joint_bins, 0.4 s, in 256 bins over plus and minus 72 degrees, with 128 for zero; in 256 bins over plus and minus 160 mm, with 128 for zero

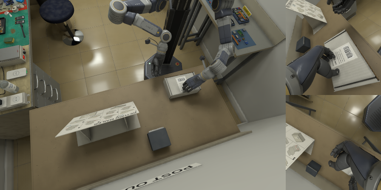R joints 48 100 -106 122 50 -75 -101, 500 -214 161, 96 -4 -27, -27 -23 -93, 18, tips 15 30 124, 21 64 125, 4 63 125, -13 63 121, -27 66 109. L joints 15 58 -49 72 60 -88 -30, 546 32 94, -8 12 -99, -36 92 14, 45, tips 15 -19 124, 21 -76 125, 4 -82 126, -13 -75 122, -27 -77 109. Torso joints 589. Base. Camera 956 -319 983, -35 3 -94, 0 100 3

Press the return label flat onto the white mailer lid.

128 128 128 128 128 128 128 49 128 128 128 128 128 128 128 128 128 128 128 128 128 128 128 130 125 127 132 122 128 137 108 128 128 128 128 129 128 128 129 127 128 128 128 128 128 128 128 128 128 128
